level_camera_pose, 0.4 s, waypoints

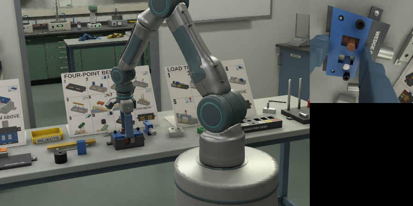R -145 580 1627, -2 99 10, -28 -10 95, 56. Base. Camera 637, -1 28 96, 100 4 0
R464645657498599510472490595056 B500500500

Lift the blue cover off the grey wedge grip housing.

R464643657498599510472490595044
